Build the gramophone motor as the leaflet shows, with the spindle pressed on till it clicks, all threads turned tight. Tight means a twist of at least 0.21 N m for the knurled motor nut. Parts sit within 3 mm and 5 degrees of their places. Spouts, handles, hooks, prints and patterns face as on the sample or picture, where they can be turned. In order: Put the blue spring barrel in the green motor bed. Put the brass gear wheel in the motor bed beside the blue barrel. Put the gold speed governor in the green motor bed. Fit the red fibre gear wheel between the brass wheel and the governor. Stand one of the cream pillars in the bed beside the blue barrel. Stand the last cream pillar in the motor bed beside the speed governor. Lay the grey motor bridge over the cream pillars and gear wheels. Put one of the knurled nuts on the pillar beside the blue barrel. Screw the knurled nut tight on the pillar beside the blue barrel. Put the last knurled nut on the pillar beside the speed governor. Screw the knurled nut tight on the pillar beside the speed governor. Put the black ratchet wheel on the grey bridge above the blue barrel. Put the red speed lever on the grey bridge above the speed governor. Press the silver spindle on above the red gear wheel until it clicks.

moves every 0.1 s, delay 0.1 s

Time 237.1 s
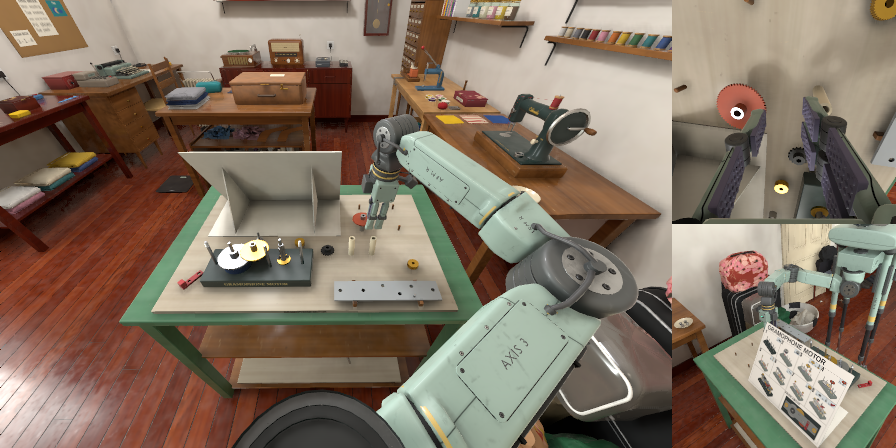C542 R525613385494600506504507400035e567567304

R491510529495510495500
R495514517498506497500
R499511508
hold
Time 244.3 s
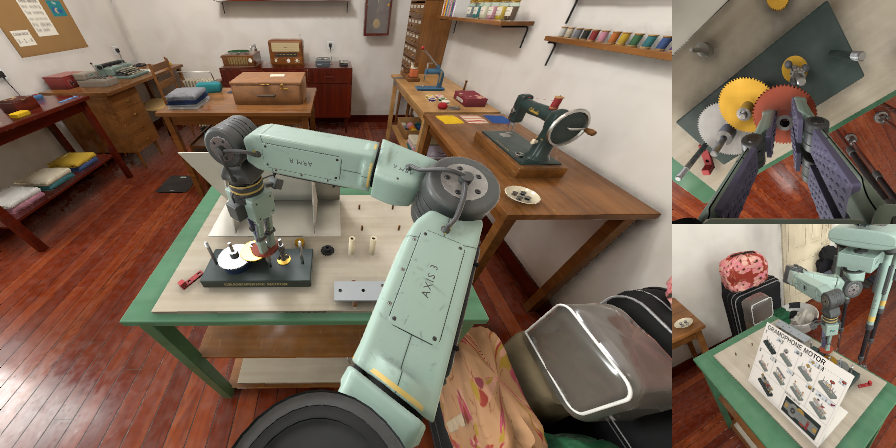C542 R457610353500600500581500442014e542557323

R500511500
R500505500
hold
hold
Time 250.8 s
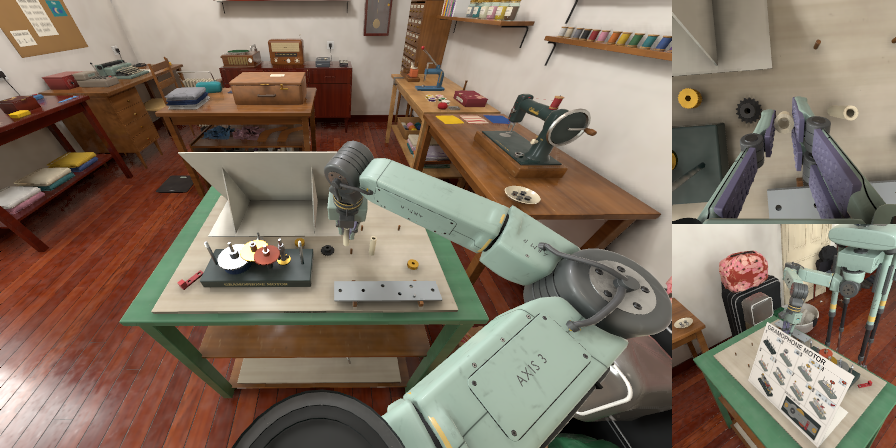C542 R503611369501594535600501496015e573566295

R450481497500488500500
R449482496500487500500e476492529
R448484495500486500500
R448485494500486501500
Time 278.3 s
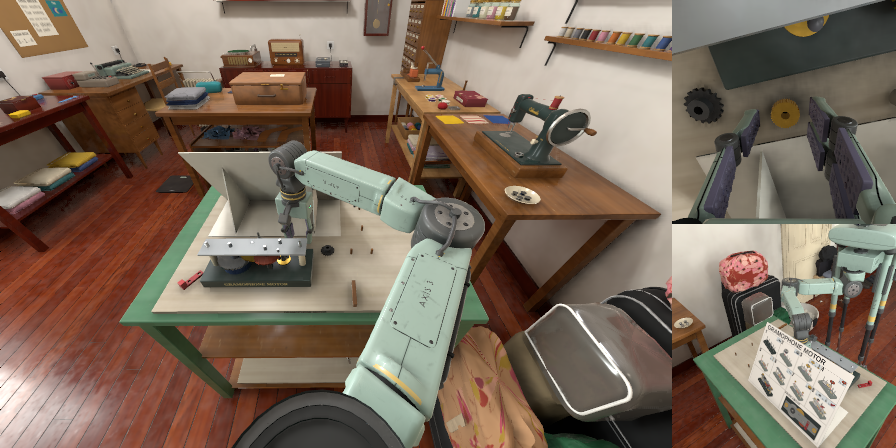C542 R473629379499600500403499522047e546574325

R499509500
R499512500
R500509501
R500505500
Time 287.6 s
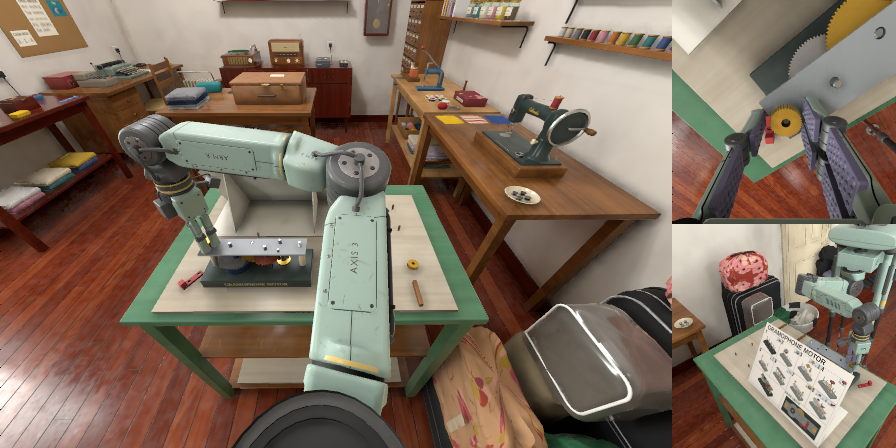C542 R420608356499600501594501467036e508556334

R500500500500444499500
R499501499501443499500
R500500499501444500500e500512503
R500500499500445500500
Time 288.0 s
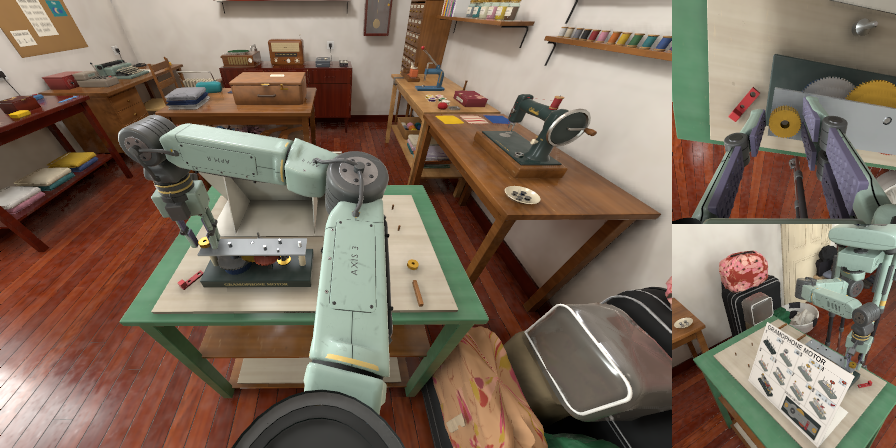C542 R420608355499600501593501536036e508560336

R501500500500444500500
R500500500501444500500
R500500500501443500500
R500500500501443499500e500497499
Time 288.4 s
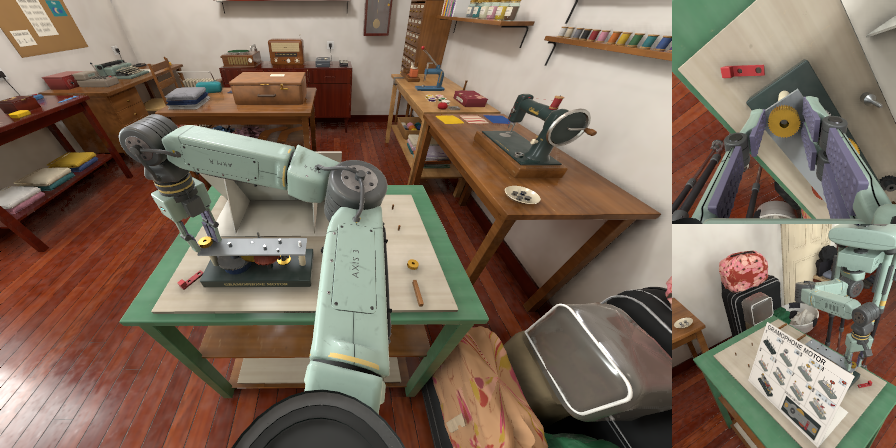C542 R420608355499600501538500592036e508564337

R500500500500444500500
R501500500500443500500
R501501500500444500500
R500500500501443500500e501494499
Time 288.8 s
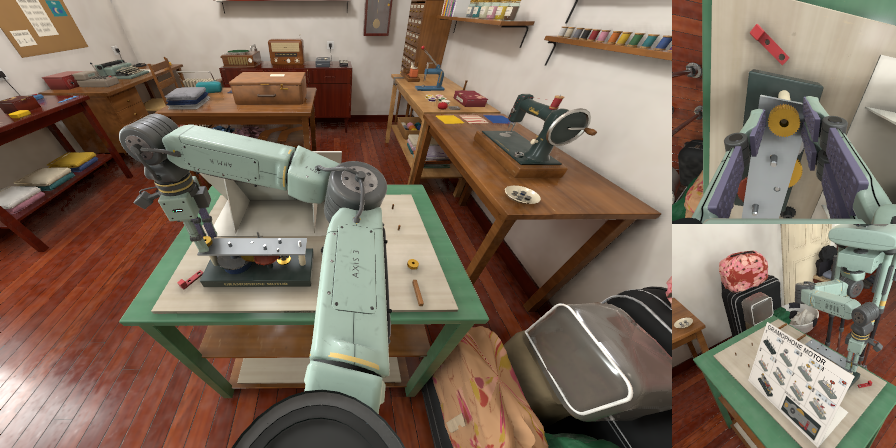C542 R420608355499600500450499587036e508565337

R500500500501444500500
R500499500501444500500
R500501500500443499500
R500500501501443499500e499496499
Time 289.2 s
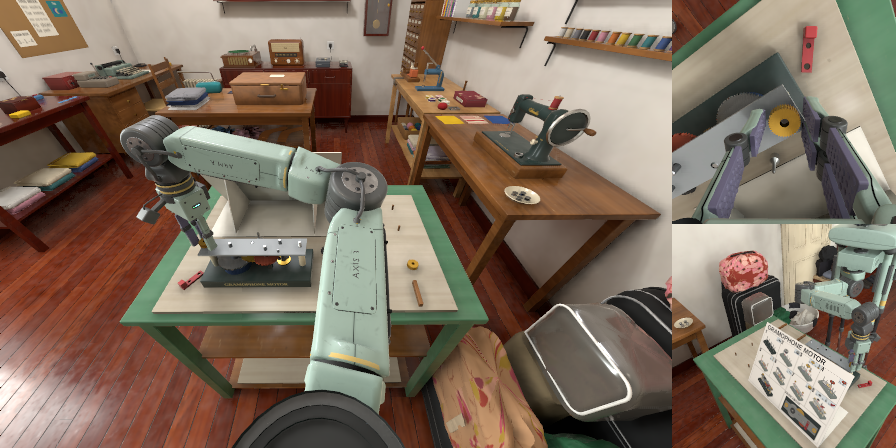C542 R420608355499600500406499534036e508565337

R500500500501443500500e500490498
R500499500501443500500
R500500501500444500500
R500501501500444500500
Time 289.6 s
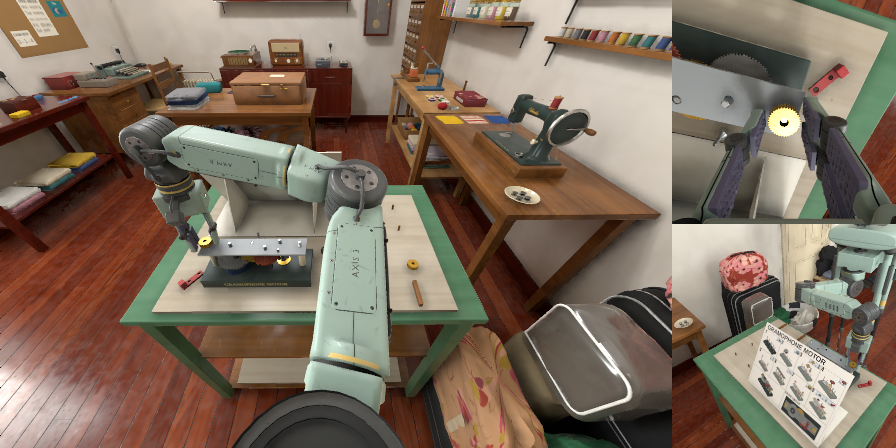C542 R420608355499600500411499455036e508564337

R500500500500446500500
R500500500501451500500
R500500500501463500500
R500500500500479500500
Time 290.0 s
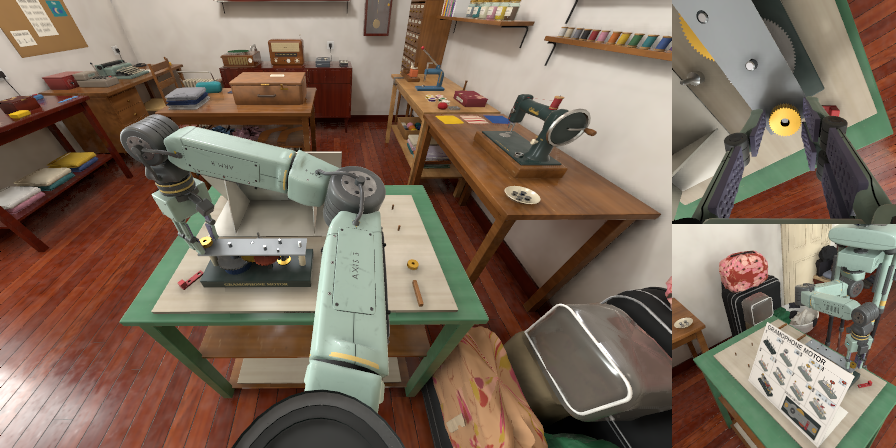C542 R420608356499600500458500409036e507567337

R499500500500491499500
hold
hold
R501500500500504500464
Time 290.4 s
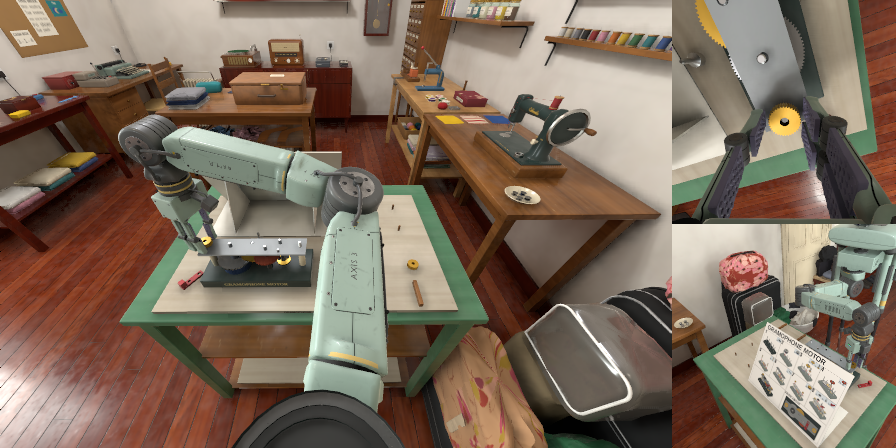C542 R420608355500600500466500406036e507567337

R501500500500509501500
R501500500500518501500
R501500500500528500500
R500500501500541500500
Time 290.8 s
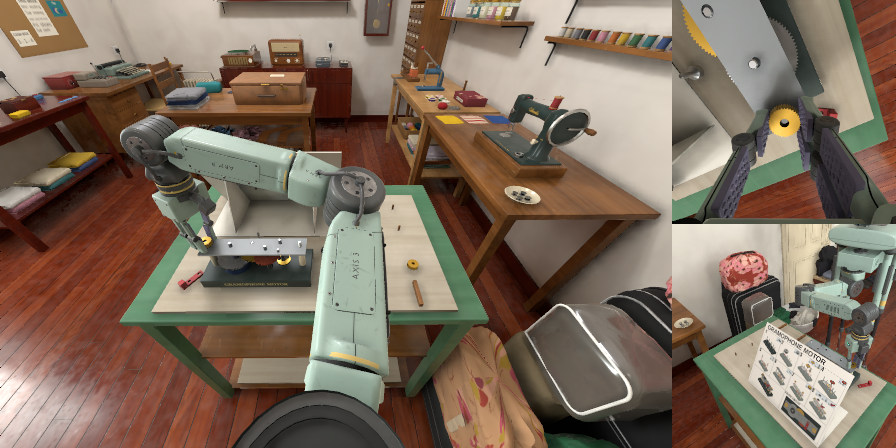C542 R420608355499600500438500421026e508566337

R500500500499551500500
R500500500499555500500
R500500500499557500500
R500500500500556500500
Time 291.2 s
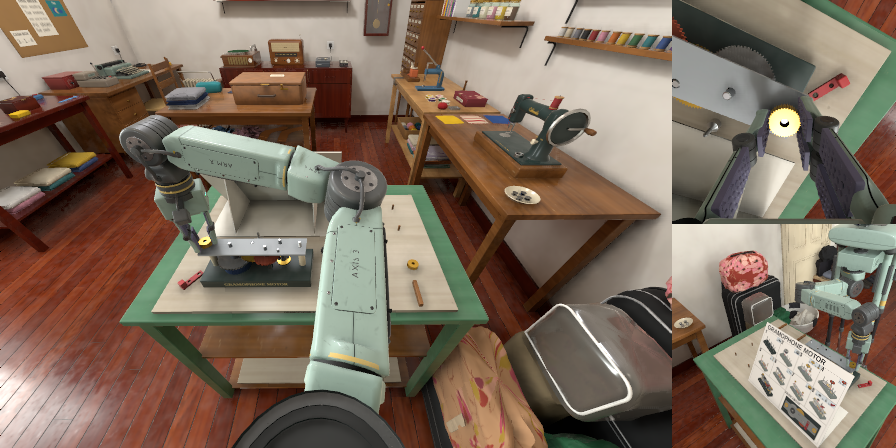C542 R420608355499600500401499489026e508563336

R500500500500556500500
R500500500500557500500
R500500500500556500500
R500500500499556501500
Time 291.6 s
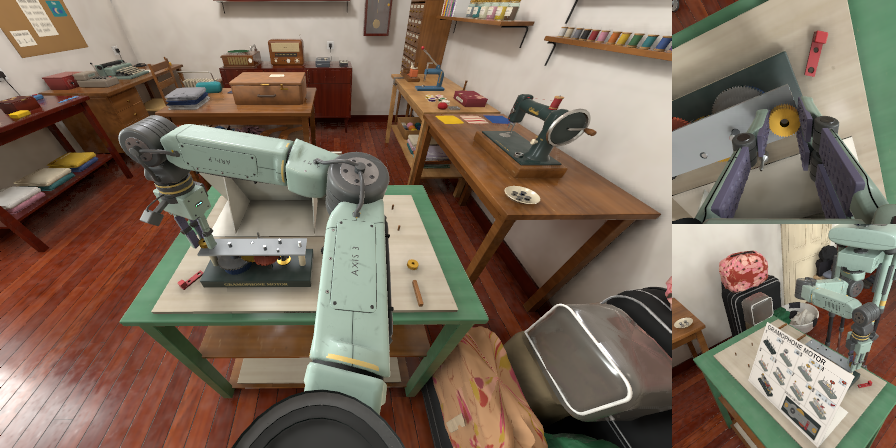C542 R420608355500600501417499556026e508558335

R500500500499555501500
R499500500500556500500
R499500500500558500500
R499500500500556500500
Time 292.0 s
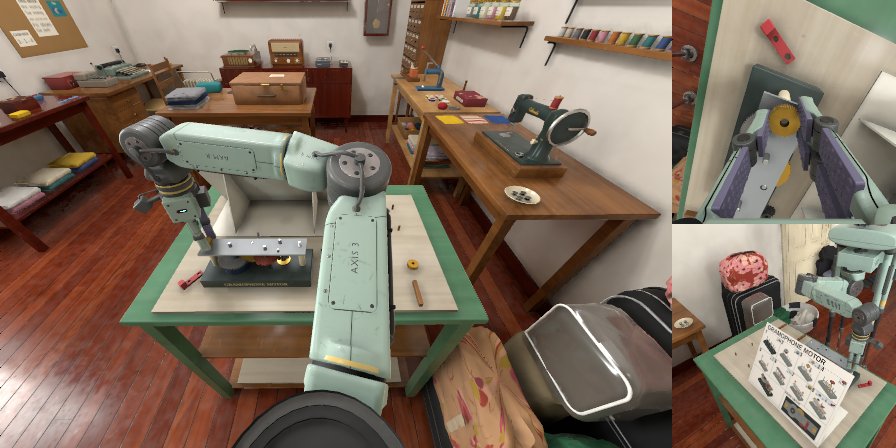C542 R420608355499600500493500600026e508553334

R499500500500556501500e500491497
R499500501500556501500e500501500
R499500501499556501500
R499500501499557501500e500503501
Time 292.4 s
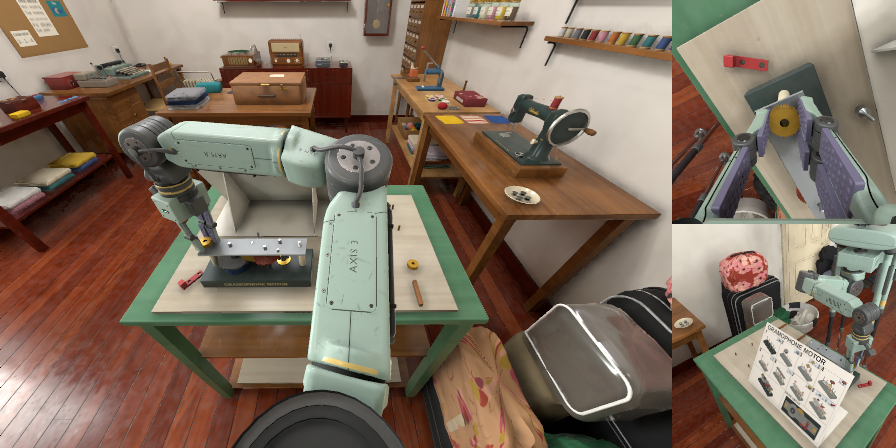C542 R420608355499600500567500574026e508551333

R499500501500557501500e500504502
R499500501500556501500
R499500501499557501500e500500500
R499500501499558501500e500503501
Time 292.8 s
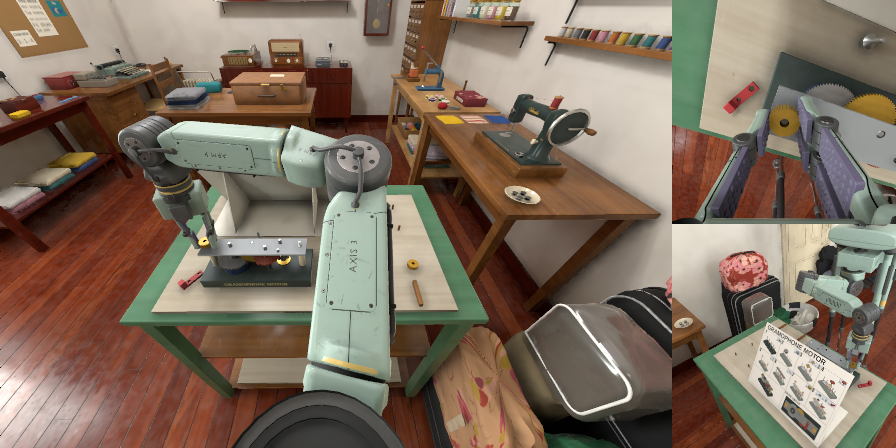C542 R420608355500600500599500512026e508551333

R499500502500557501500
R500500501500557501500e501500500
R500500502500557501500e501503501
R500500502500556501500
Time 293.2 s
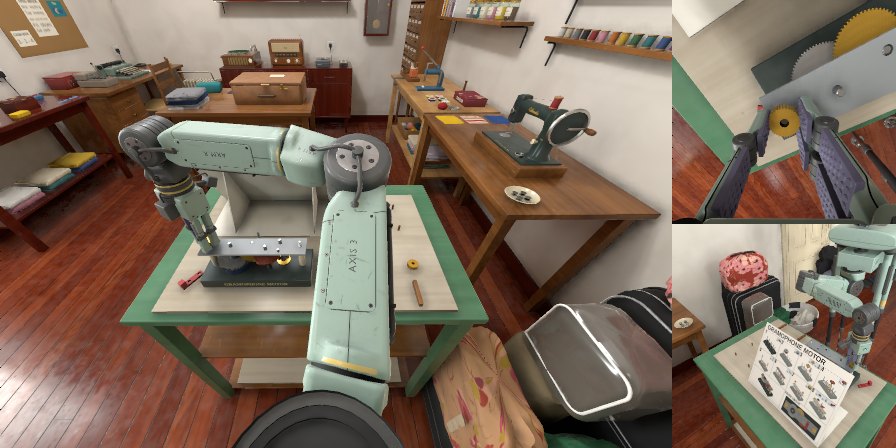C542 R420608355500600500571500429026e508552333

R500500501500555501500
R500500501500549500500
R500500501500538500510
hold
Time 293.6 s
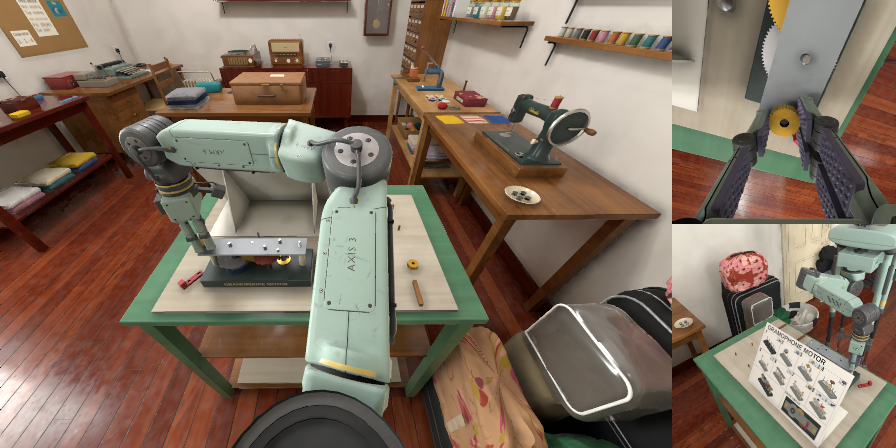C542 R420608355499600500520500402027e508547331

R500500501500500500500
R500500500500483500500
R500500500500472500500
R500500500500459500500e501515506
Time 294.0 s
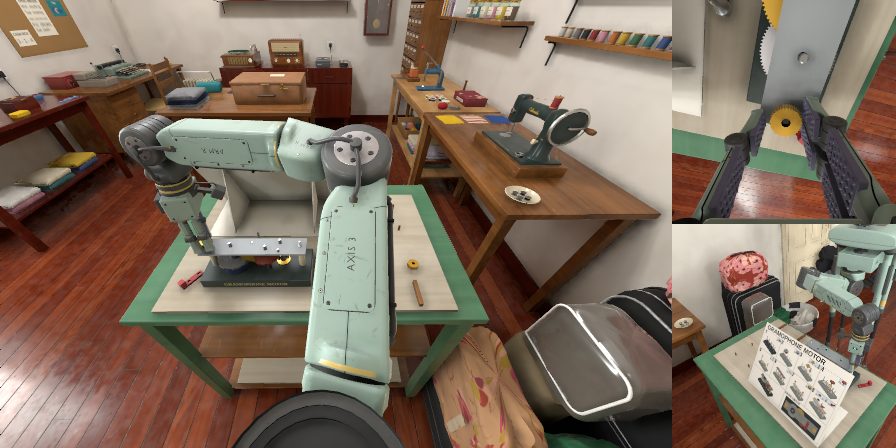C542 R420608356499600500536500407036e508548332

R500500500501449500500
R500500499501445500500
R500500499501443500500
R500500500500444499500
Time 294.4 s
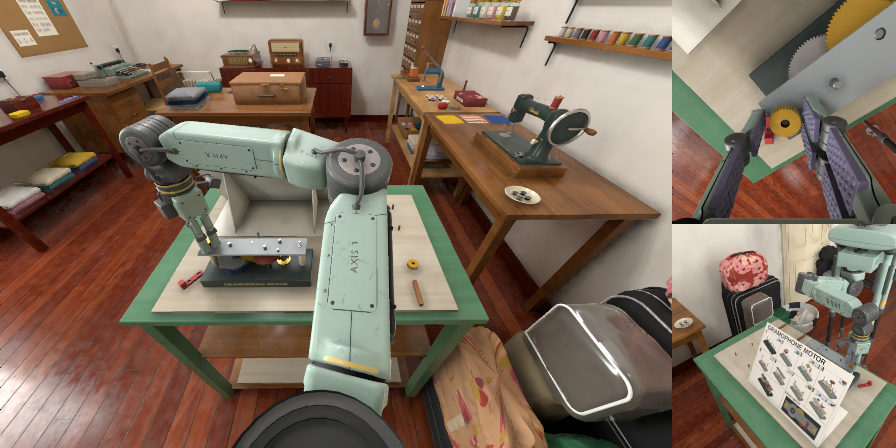C542 R420608355499600501594501467036e509554334

R499501500500443499500
R500501500501444500500
R500500499501444500500
R501500499500444500500
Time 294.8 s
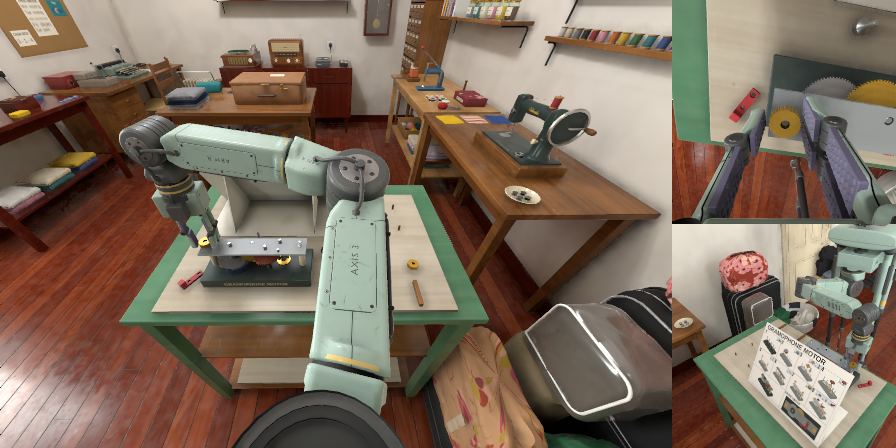C542 R420608355499600501594501535036e508559335

R500500500500443500500
R500500500500444500500
R500500500501444500500
R500500500501443500500e498512503
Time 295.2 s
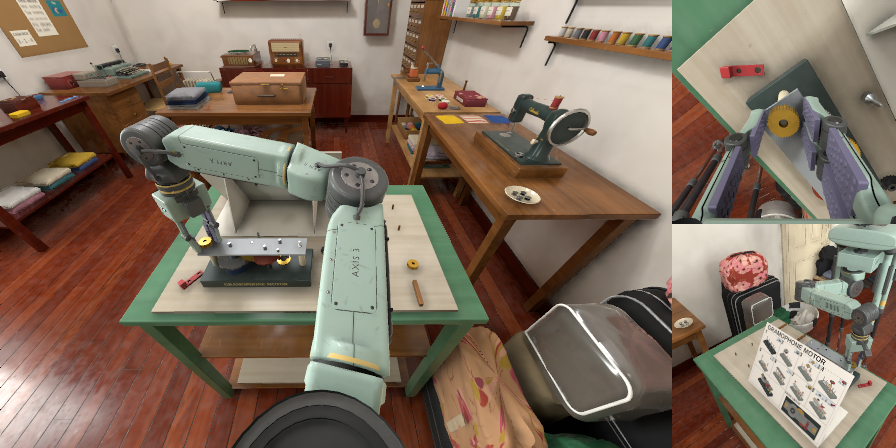C542 R420608355499600500529500596036e508563336

R500500500501443500500e499503501
R500500500501444499500e500495499
R501500500501444499500
R501500500500443500500
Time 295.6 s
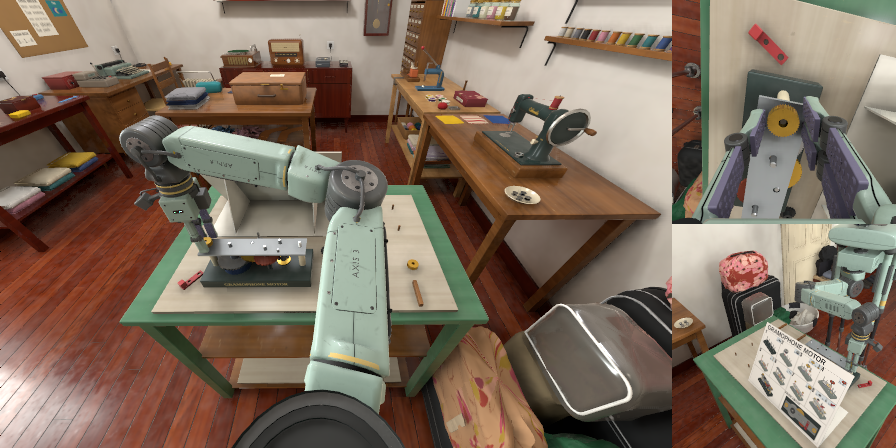C542 R420608355499600501461499592036e508564337

R500500500500443500500e499504501
R500500500500444500500e501493498
R500500500501444500500
R501500501501444500500
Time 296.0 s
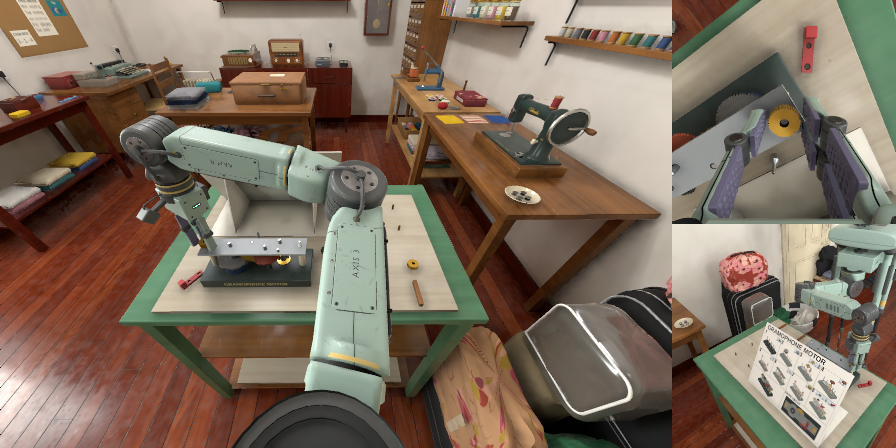C542 R421608355499600500403499525036e508563336

R500500501500444500500
R499500500501443499500e499498500
R499500500501444500500e501491498
R500500500501444500500
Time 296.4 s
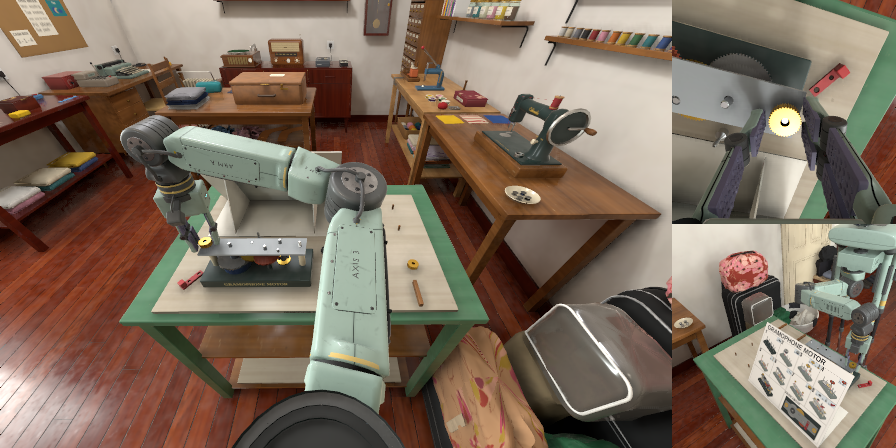C542 R420608355499600501410499455036e508563336

R501500501500446499500
R500500500500452499500
R499500500500463500500
R499500500500478500500
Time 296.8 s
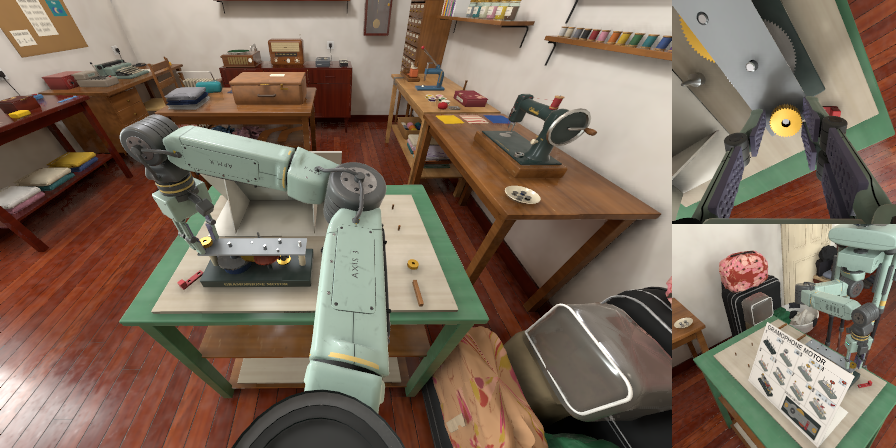C542 R420608356499600500462500407036e507565337

hold
hold
R501500500
R501500500500501500464
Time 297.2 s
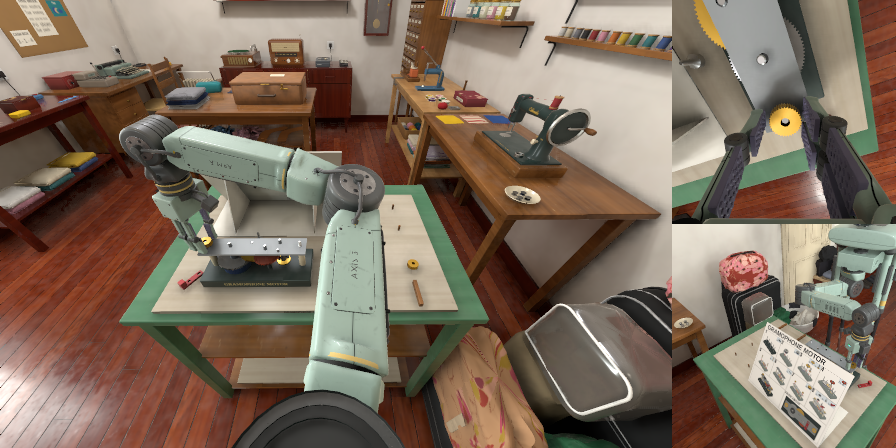C542 R420608356500600500465500406036e507565337

R500500500500503500500
R500500500500508500500
R500500500500518500500
R501500501500529500500
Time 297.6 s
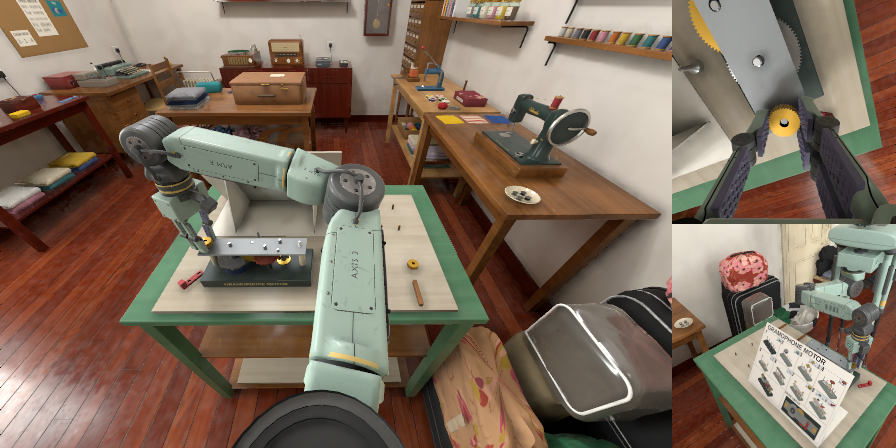C542 R420608355499600500453500412026e507565337

R501500501500541500500
R501500500500551500500
R501500500500556500500
R501500500500557500500
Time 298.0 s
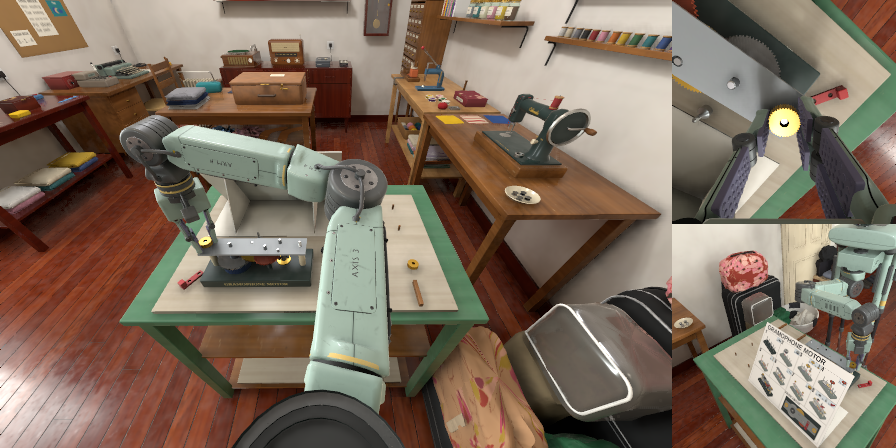C542 R420608355499600500405499469026e508562336

R501500500500557500500
R501500500500556500500
R500500500500557501500
R500500500500557501500
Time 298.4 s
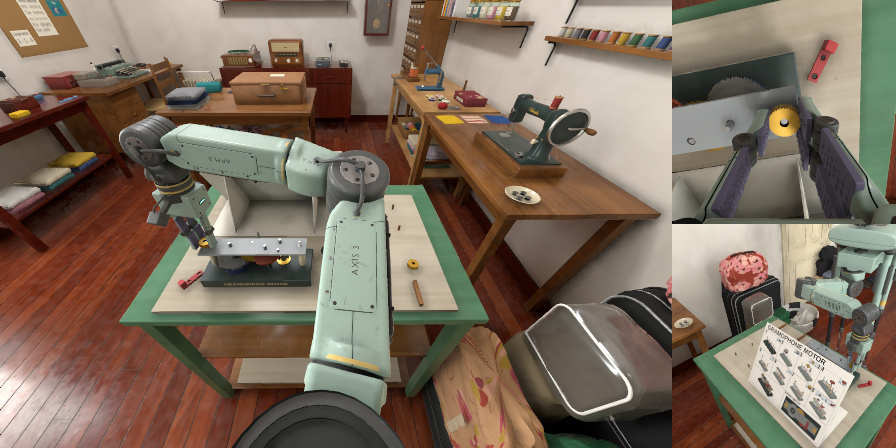C542 R420608355500600501412499547025e508557335

R500500500499557501500
R500500500499557501500
R500500500500557500500
R500500500500557500500e500491497
